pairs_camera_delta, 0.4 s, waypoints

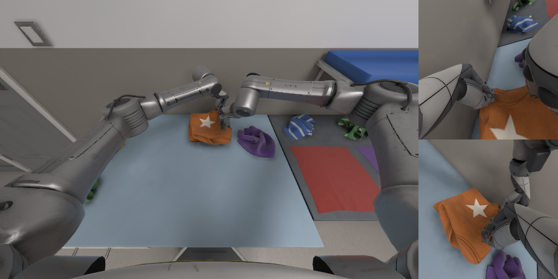R 74 -60 692, -1 66 75, -30 -72 63, 0, tips 18 46 134, 26 57 136, 5 55 135, -11 56 132. L 59 -160 785, -4 69 72, -78 43 -46, 0, tips 18 -46 134, 26 -52 135, 6 -53 136, -11 -51 132. Base. Head 0 48. Camera 1341, 0 -67 -75

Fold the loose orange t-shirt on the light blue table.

R: position x=+26 y=+5 z=-3 rotation rx=+6.9 ry=-9.6 rz=-3.7 grip=+39 thumb thumb_x=-4 thumb_y=-23 thumb_z=+0 index index_x=-1 index_y=+22 index_z=+0 middle middle_x=+1 middle_y=+22 middle_z=+1 ring ring_x=+0 ring_y=+22 ring_z=+0 | L: position x=+0 y=+0 z=+0 thumb thumb_x=+5 thumb_y=-39 thumb_z=-23 index index_x=-8 index_y=+23 index_z=-12 middle middle_x=-1 middle_y=+13 middle_z=-8 ring ring_x=+0 ring_y=-1 ring_z=+0 | base forward=+0 left=+0 turn_left=+0.0
